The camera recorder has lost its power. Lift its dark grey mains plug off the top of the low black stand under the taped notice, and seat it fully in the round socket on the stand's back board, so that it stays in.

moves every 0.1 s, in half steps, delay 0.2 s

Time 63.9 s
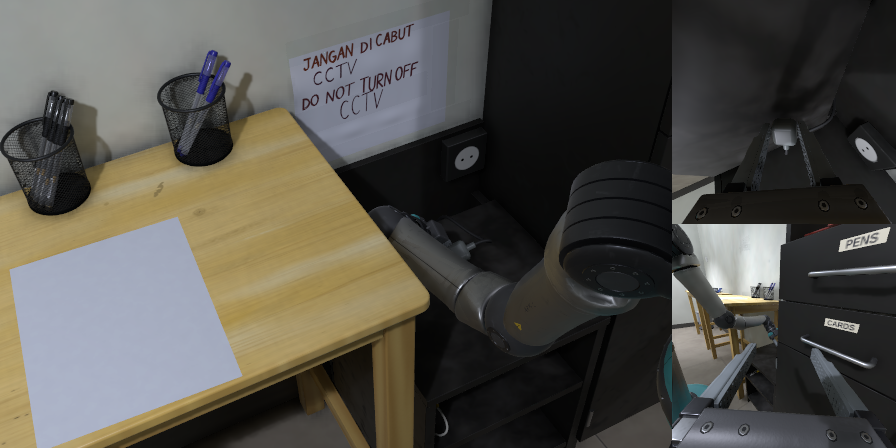C543 R653672438405507530530504595080e689672356 L534743482549575545465469589038e544686401

L500500500498500499490
hold
L500502500500500500500
hold
hold
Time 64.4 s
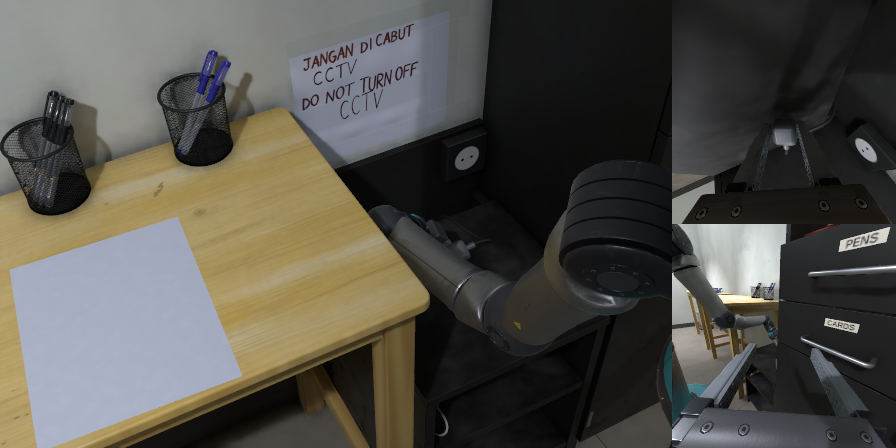C543 R653672438405507530530504595080e689672356 L534743482549575545465470589037e544686401

hold
hold
L500494500493502510500
L500486500486504520500
L502482501479508530500
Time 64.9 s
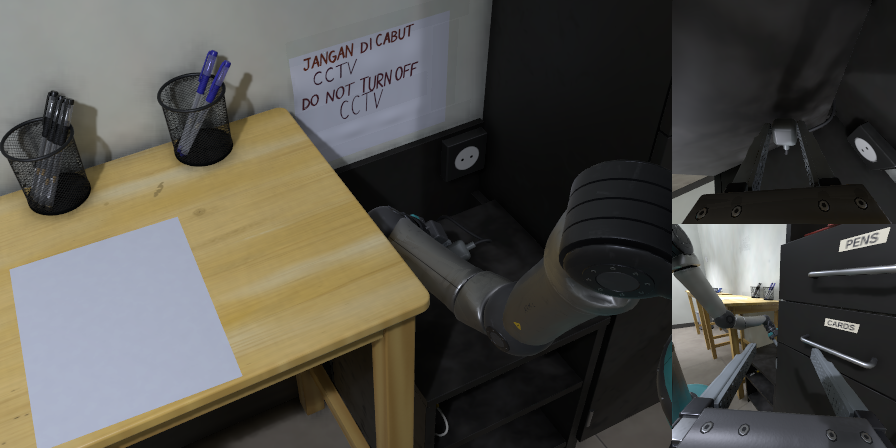C543 R653672438405507530530504595080e689672356 L534743482549575545466469589037e544686401

L502486501475510539500
L502488501471510542500
L502490501471512542500
L502494501471512542500
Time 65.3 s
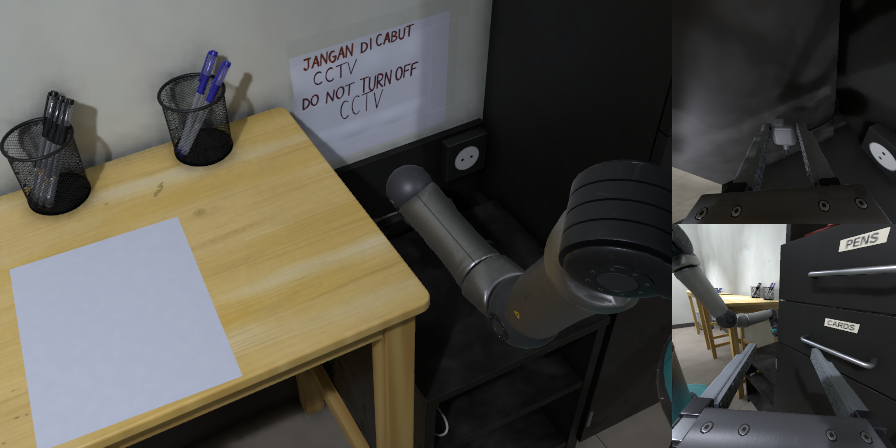C543 R653672438405507530530504595080e689672356 L534740482530591528478478595037e546685403

L502498501471510542500
L504502502470510543500
L504504502473510542500
L502506501476510537500
